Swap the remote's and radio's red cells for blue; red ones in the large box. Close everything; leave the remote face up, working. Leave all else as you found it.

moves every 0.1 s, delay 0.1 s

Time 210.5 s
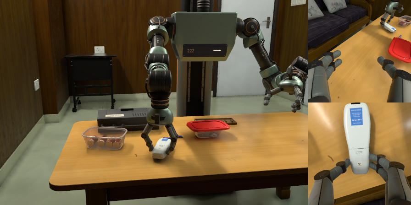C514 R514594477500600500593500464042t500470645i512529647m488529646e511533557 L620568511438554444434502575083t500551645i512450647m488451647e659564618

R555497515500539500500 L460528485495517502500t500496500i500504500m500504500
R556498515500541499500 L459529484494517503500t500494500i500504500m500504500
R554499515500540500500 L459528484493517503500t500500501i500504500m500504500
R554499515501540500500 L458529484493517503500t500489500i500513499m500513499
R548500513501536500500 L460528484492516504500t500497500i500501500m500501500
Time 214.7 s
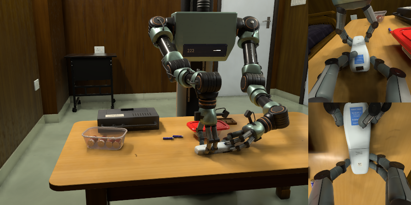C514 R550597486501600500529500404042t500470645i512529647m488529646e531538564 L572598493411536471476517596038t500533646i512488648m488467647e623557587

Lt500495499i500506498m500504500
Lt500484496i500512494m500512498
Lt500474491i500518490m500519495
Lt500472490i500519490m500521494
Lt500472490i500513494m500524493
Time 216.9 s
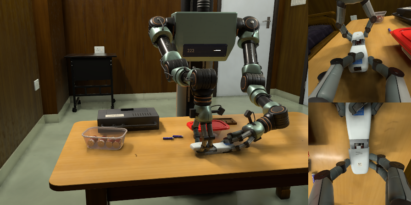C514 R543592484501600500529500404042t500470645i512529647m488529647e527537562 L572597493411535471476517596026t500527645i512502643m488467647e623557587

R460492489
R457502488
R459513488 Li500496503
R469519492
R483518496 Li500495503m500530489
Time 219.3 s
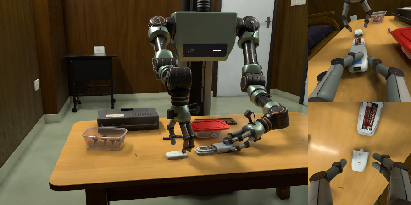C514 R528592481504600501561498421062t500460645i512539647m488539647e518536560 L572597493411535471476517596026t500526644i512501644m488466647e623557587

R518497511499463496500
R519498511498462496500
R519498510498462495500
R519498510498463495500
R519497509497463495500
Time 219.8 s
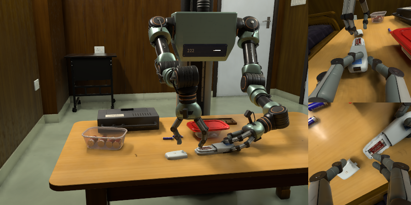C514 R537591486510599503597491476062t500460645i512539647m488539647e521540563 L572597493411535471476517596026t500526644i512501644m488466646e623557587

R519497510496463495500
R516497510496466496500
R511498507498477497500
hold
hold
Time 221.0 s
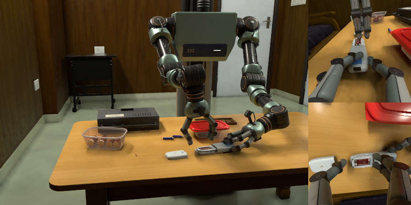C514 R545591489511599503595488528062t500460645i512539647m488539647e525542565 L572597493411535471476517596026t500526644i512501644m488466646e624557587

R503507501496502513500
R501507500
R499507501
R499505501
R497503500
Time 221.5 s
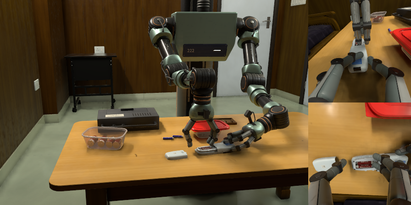C514 R545595489500600500597500526062t500460645i512539647m488539646e529543567 L572597493411535471476517596026t500526644i512501644m488466646e624557587

R494501498
R491500498
R491500498
R493498499m500496500
R496495500m500493500
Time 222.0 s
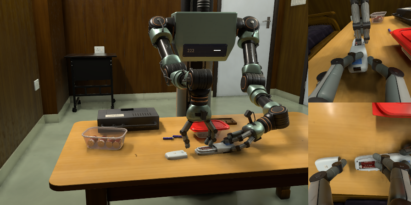C514 R543595488501600500596499526065t500460645i512539647m488546647e528542566 L572597493411535471476517596026t500526644i512501644m488466646e623557587

R498492501m500490500
R499492501m500489500
R502495501m500488500
R505497502m500488499
R508498503m500488499
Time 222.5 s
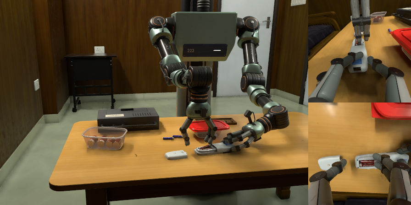C514 R544592489501600500596500526063t500460645i512539647m488541647e528542567 L572597493411535471476517596026t500526644i512501644m488466646e623557587

R508499503m500489499
R508499503m500492499
R508498503
R506494502m500498500
R503490502m500505501
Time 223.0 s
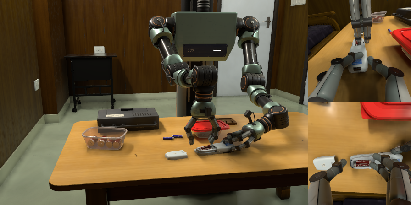C514 R547592490500600500596500526058t500460645i512539647m488531646e531542567 L572597493411535471476517596026t500526644i512501644m488466646e623557587

R500491501m500507501
hold
Rm500504500
hold
R501499499501500499500
R503499495503500491500
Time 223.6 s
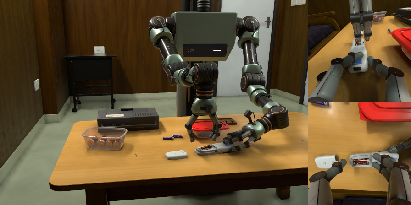C514 R547589490500600500596500526062t500460645i512539647m488539647e531542567 L572597493411535471476517596026t500526644i512501644m488466646e623557587

R506499490505499482500
R506499488506499477500
R507499488506499477500
R504503493504500485500
R502506497
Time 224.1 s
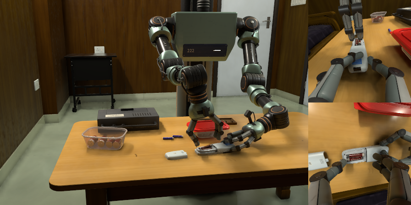C514 R551590485530595509591468526062t500460645i512539647m488539647e521533558 L572597493411535471476517596026t500526644i512501644m488466646e624557587

R505506501
R509502503
R511500505
R509500504
R507498504500500499500
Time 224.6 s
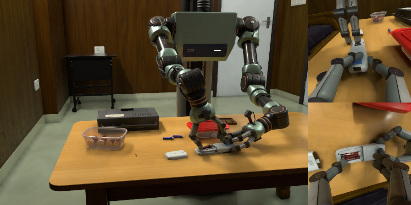C514 R554591485532594509591467526065t500457645i512539647m488539647e523533559 L572597493411535471476517596026t500526644i512501644m488466646e624557587

R504496503t500504501
R503494502t500506501
R501493502t500508500
R498495501t500509500
R494498500t500509499
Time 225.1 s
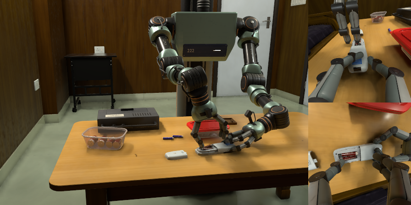C514 R555589486532594509591466526066t500456646i512539647m488539647e523534559 L572597493411535471476517596026t500526644i512501644m488466646e624557587

R492499498t500508499
R491499498t500507499
R490499498
R490498498t500501500
R493493499t500496500
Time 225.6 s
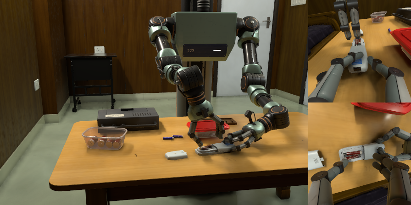C514 R551589484533594509590466526057t500465645i512539647m488539647e520533558 L572597493411535471476517596026t500526644i512501644m488466646e624557587

R497490500
R500492501t500496500
hold
hold
hold
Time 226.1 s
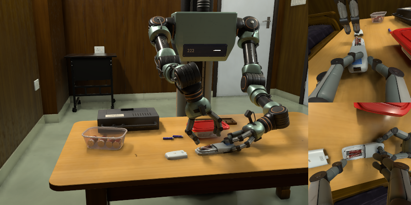C514 R550586484533594509590466526062t500460645i512539647m488539647e520533558 L572597493411535471476517596026t500526644i512501644m488466646e624557587

Rt500498501i500502500m500502500
Rt500489503i500510502m500510502
Rt500477503i500519502m500519502
Rt500473501i500529500m500529500
Rt500477498i500526498m500526498
hold
Rt500491497
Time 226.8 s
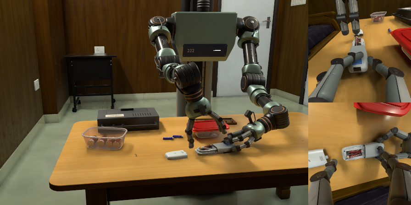C514 R550586484533594509590466526123t500430647i512570648m488570648e520533558 L572597493411535471476517596026t500526644i512501644m488466646e624557587

hold
Rt500498500
R498500501502508502500t500512500i500492500m500492500 Lt500487496i500498501m500517496
R497501501506521507500i500488500m500488500 Lt500499500i500501500m500501500
R496503501509531510500t500511500i500489500m500489500 Lt500502500i500498500m500499500
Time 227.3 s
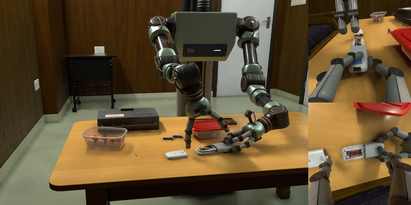C514 R549587484532594509593467518121t500431646i512569647m488569647e520533558 L572597493411535471476517596026t500526644i512501644m488465646e624557587

R496503501510536512500t500508499i500490499m500490499 Lt500503500i500497500m500498500
R495503501509536512500t500506500i500490500m500489500 Lt500503500i500495500m500497500
R495503501507536511500t500506500i500489500m500489500 Lt500508500i500485501m500493500
R495504502506536511500t500506500i500488500m500488500 Lt500516501i500464502m500483500
R495504502505537512500t500507500i500489498m500489497 Li500452501m500486500
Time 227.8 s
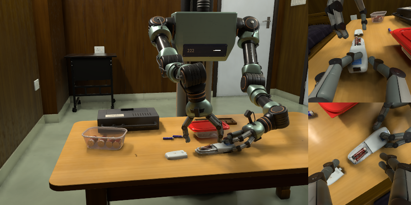C514 R546589484518598508589488456092t500443646i512552647m488552647e523532558 L572598493411535471476516596039t500533645i512494644m488459647e623557587

R496503501504538512500t500507500i500489493m500489493 Lt500507501i500458499m500493500
R495502501502537511500t500508500i500488487m500487487 Lt500501500i500483500m500501500
R495503501501537511500t500508498i500488486m500488487 Li500500501m500505500
R495504502501537511500t500509494i500489490m500489490 Lm500507500
R497502501500530508500t500509490i500489495m500490495 Li500505501m500507500
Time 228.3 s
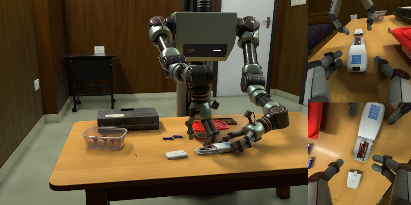C514 R544591484503600507543505410060t500455645i512532633m488532633e527531558 L572598493411536471476516596073t500543646i512454646m488451647e623557587

R498500501500515504500t500510487i500490498m500491498
R499499501t500511489i500488500m500489500 L505496502m500503500
Rt500509493i500495500m500495500 L514493504500501500500
Rt500507497i500495500m500495500 L523492505500502500500
Rt500506499m500497500 L527491506500502500500
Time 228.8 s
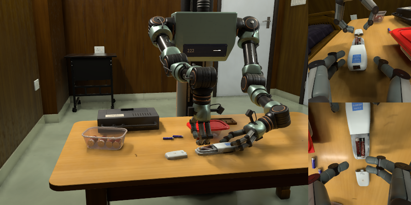C514 R543592484499600507524507403032t500470630i512519631m488519631e527531558 L575596494411536472477517596068t500543646i512458647m488457647e626558588

Rt500505500 L531487508501500499500
Rt500507500 L533482511503496498500
Rt500506500i500499500 L537476513505492496500
Rt500505500 L539472516507488495500
Rt500501500m500499500 L541468518508484495500
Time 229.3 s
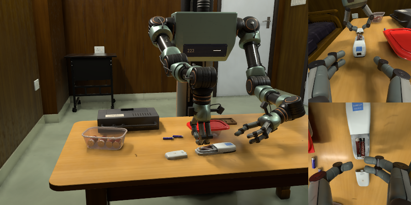C514 R543592484499600507525507403021t500479629i512517630m488517631e527531558 L592588499414541468471513595068t500543646i512458647m488457647e636563598

Rt500503499i500497499m500497499 L542467520509482495500
Rt500501500i500499500m500499500 L542466520508481496500
Rt500504499i500497499m500498499 L541466519507481497500
Rt500501501i500501501m500502501 L542467520505481498500
L542467519504481499500
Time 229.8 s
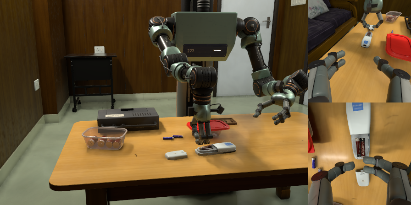C514 R543592484499600507525507403015t500482629i512515630m488515630e527531558 L614572508432553450443504582068t500543646i512458647m488457647e654565615

L543467520504480500500
L542466520503479501500
Ri500501500 L534472517501483501500
L517484509500491501500
hold
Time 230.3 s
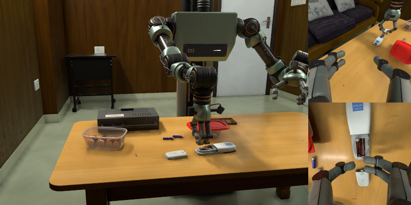C514 R543592484498600507525507403017t500482630i512516631m488517631e527531558 L635557517451556433420501560068t500543646i512458647m488457647e681551628

hold
hold
L500499501 B500499503
B501497510
B503495516
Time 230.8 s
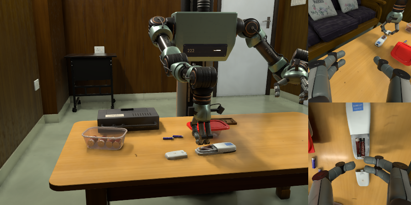C514 R544592484498600507525507403017t500482630i512517631m488517631e528531558 L636557517451556433419500558068t500543646i512458647m488457647e681551630

B503496513
hold
hold
hold
hold
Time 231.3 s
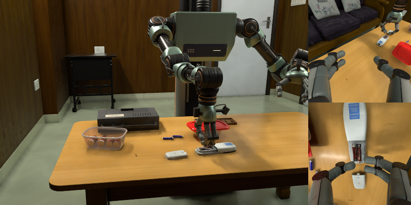C514 R547592483498600507528507404017t500482630i512517631m488517631e529531556 L638557518453556431417500556068t500543646i512458647m488457647e680551631

hold
R499504501
R498508501500501500500
R498511501
R498509500499501500500
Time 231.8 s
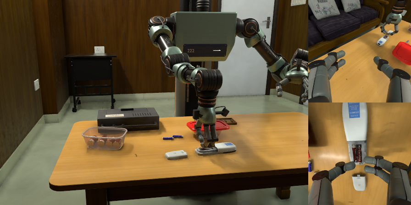C514 R547595483498600507527508404017t500482630i512517631m488517631e529531556 L638557518453556431417500556068t500543646i512458647m488457647e680551631

R499506501
R499502501
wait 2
R499500501
R499502501
R499504501
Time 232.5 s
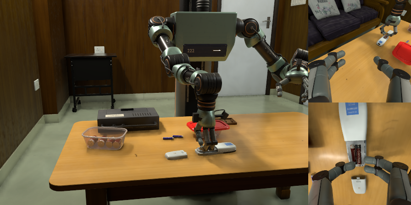C514 R547597483498600507527507404017t500482630i512517631m488517631e528531556 L638557518453556431417500556068t500543646i512458647m488457647e680551631

R500505501
R500505501
R500504501
R499498501
Rt500499501
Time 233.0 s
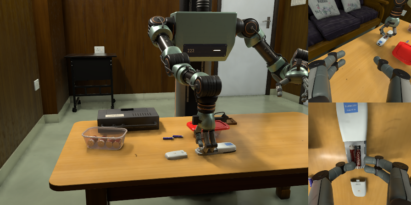C514 R547599483498600506527507404016t500483629i512516631m488517631e528530555 L638557518453556431417500556068t500543646i512458647m488457647e680551631

hold
hold
hold
R500499501
Rt500505500i500495500m500495500
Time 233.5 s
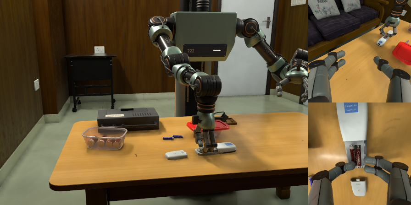C514 R546598483498600507527507404017t500483630i512516631m488517631e528531555 L638557518453556431417500556068t500543646i512458647m488457647e680551631

hold
Rt500505500i500495500m500494500
Rt500504500i500495500m500494500
Rt500503500i500495500m500494500
Rt500498500i500495500m500499499
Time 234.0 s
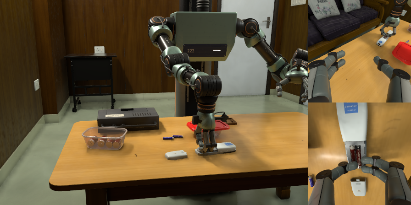C514 R547598483498600507527507404005t500488630i512510631m488510632e528530555 L638557518453556431417500556068t500543646i512458647m488457647e680551631

R499500501t500500499i500499500m500498499
Rt500502498i500499499m500498498
Rt500505497i500499498m500497498
R499500501t500504498m500497499
Ri500498498
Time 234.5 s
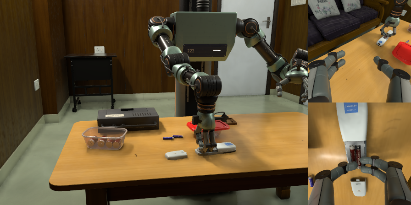C514 R547599483498600507527507404005t500488629i512509631m488509630e528530555 L638557518453556431417500556068t500543646i512458647m488457647e680551631

R499500501
hold
R499501501
hold
hold
R499496501
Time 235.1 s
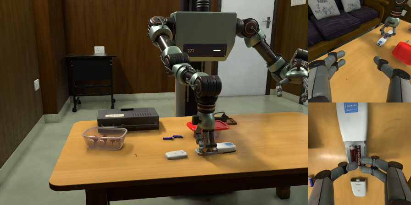C514 R547599483498600507527507404005t500488629i512509630m488509631e528530555 L638557518453556431417500556068t500543646i512458647m488457647e680551631

R499492501
R500487501
R500484501
R500488502
hold
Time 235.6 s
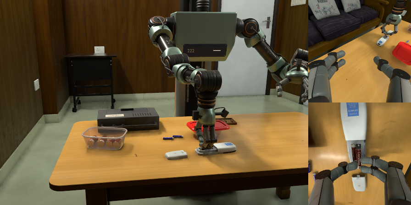C514 R547593483498600506527507404005t500488629i512509630m488509631e529532556 L638557518453556431417500556068t500543646i512458647m488457647e680551631

hold
hold
R477491499500492499500
R455483498499485499500
R442479498499481498500
R442479498499480498500
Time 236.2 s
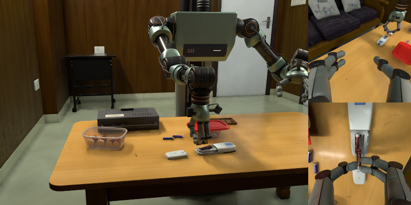C514 R536589482498600505539506408005t500488629i512509630m488509631e521536557 L638557518453556431417500556068t500543646i512458647m488457647e680551631

R442479498500480499500
R444480499500481499500
R444481501499480499500
R445486505499480499500
R445492511499480499500
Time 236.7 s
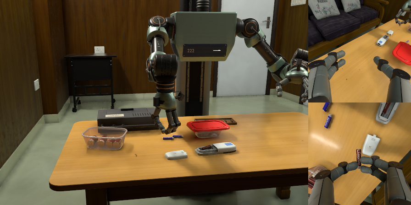C514 R507580482499600504569503428005t500488629i512509630m488509631e503538558 L638557518453556431417500556068t500543646i512458647m488457647e680551631

R447497516499480499500
R447502521499480499500
R448506525499480499500
R448509528499480499500
R447509529499479500500
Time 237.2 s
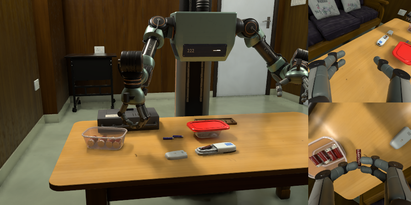C514 R480580491500600501590501456005t500488629i512509630m488509631e482544568 L638557518453556431417500556068t500543646i512458647m488457647e680551631

R448509528499479500500
R452508526499481500500
R470504517500488499500
R487501507
hold
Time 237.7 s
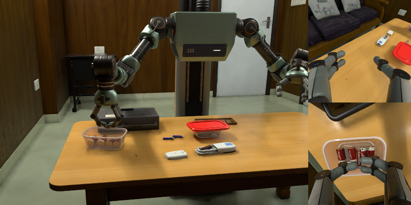C514 R458584503501600500599499485005t500488629i512509630m488509631e465544580 L638557518453556431417500556068t500543646i512458647m488457647e680551631

hold
hold
hold
R500500501
R500502500
R500504500i500496498
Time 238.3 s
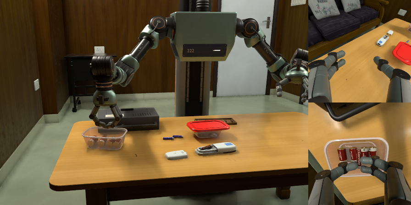C514 R458585503501600501599499484005t500488629i512509630m488509631e466544579 L638557518453556431417500556068t500543646i512458647m488457647e680551631

R500505500
R500505500
R500505501
R500505501
R499505501
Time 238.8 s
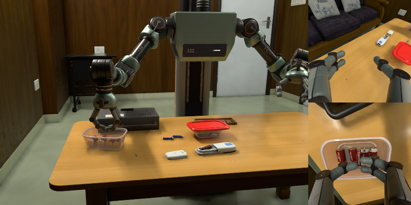C514 R458588503501600501599499484004t500488630i512509630m488509631e466545580 L638557518453556431417500556068t500543646i512458647m488457647e680551631

R500505500
R500505500
R500505501
R500505501
R500505501
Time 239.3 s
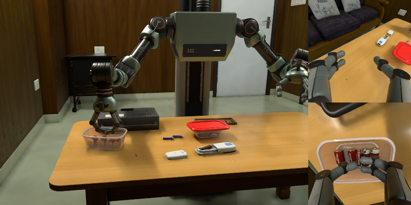C514 R458591503501600501599499484004t500488630i512509630m488509631e467546580 L638557518453556431417500556068t500543646i512458647m488457647e680551631

R500505501
R500505501
R500505501
R500505500
R501505500
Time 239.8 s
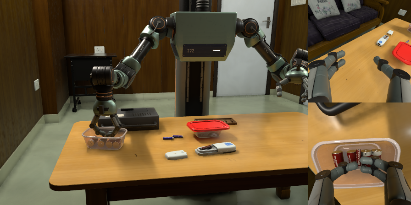C514 R458594503501600501599499484004t500488630i512509630m488509631e467546580 L638557518453556431417500556068t500543646i512458647m488457647e680551631

R501505500
R500505501
R500505501
R500504501
R500499501
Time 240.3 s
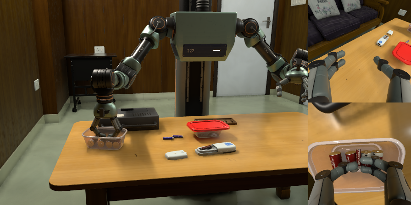C514 R458596502500600500599500484004t500488629i512509630m488509631e468547580 L638557518453556431417500556068t500543646i512458647m488457647e680551631

hold
hold
hold
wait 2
Rt500502500i500498499m500499500
Rt500501500i500499500m500499500
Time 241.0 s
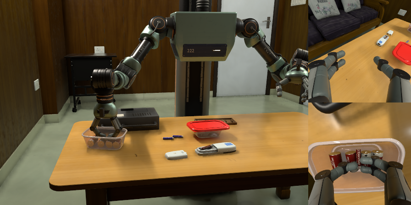C514 R458596503501600501599499484005t500487629i512509630m488509631e468547581 L638557518453556431417500556068t500543646i512458647m488457647e680551631

Rt500498500i500501500m500501500
R500499500t500497500i500503500m500503500
Rt500495500i500505500m500505500
Rt500493501i500507500m500508500
R500499501i500506500m500508500
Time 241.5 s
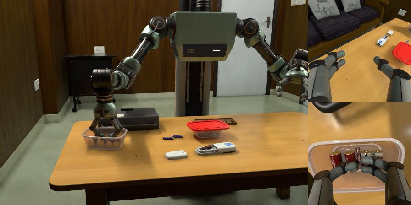C514 R458596502501600501599499484011t500484629i512512631m488512631e468547580 L638557518453556431417500556068t500543646i512458647m488457647e680551631

Rt500495500m500507500
hold
hold
R500496501m500501500
R500489501
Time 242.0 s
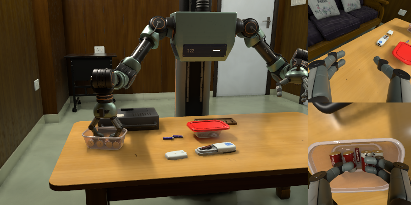C514 R458596503501600501599499484023t500479629i512517631m488519631e468547581 L638557518453556431417500556068t500543646i512458647m488457647e680551631

R502479500497500501500t500502500m500499500
R505469500492502503500t500503500m500498500
R515469500490505504500
R532479497491511502500
R548492494494516500500
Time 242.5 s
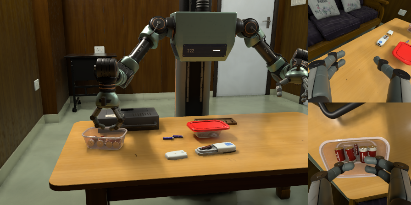C514 R462584502496599490598502480020t500481629i512517631m488518631e466548584 L638557518453556431417500556068t500543646i512458647m488457647e680551631

R555501492498519498500
R558504491501520497500
R557505492502519497500
R558505492502520497500
R557505492502520497500
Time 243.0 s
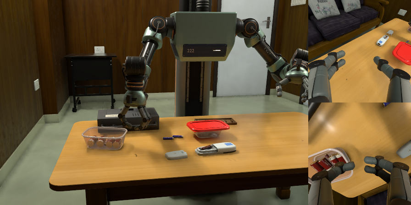C514 R490585498496599490586498449019t500481629i512517631m488517631e491555577 L638557518453556431417500556068t500543646i512458647m488457647e680551631

R559505491502520497500
R559505491502520498500
R558505492502520498500
R558504492502520498500
R557504491502520498500
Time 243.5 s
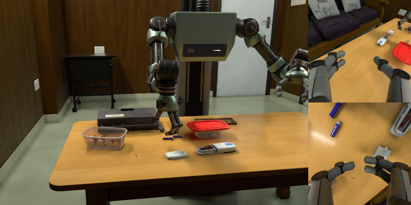C514 R520588493498600495562498422019t500481629i512517631m488517631e515553571 L638557518453556431417500556068t500543646i512458647m488457647e680551631

R558505491502520498500
R557505492502520498500
R557505492502520498500
R546503494501516499500
R526501497500509499500
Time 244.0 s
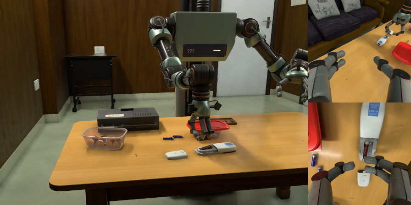C514 R549591488499600500531500405019t500481629i512517631m488517631e532542565 L638557518453556431417500556068t500543646i512458647m488457647e680551631

hold
R498500500
hold
hold
R499503501
